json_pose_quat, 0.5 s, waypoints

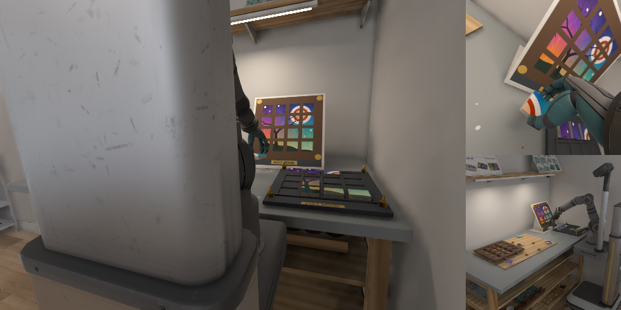R 508 54 80, 0 0 -100, 90 -43 0, 43, tips 13 12 104, 18 67 105, 4 68 105. Base. Camera -322 -172 273, 91 36 -22, 35 -93 -6
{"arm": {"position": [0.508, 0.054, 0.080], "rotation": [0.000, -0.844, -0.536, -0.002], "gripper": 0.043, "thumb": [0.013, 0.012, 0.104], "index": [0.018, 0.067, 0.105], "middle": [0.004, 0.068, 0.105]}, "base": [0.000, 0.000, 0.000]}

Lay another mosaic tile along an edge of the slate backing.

{"arm": {"position": [0.481, -0.135, 0.080], "rotation": [-0.002, -0.967, -0.254, -0.003], "gripper": 0.029, "thumb": [0.014, 0.024, 0.103], "index": [0.018, 0.058, 0.104], "middle": [0.004, 0.064, 0.104]}}
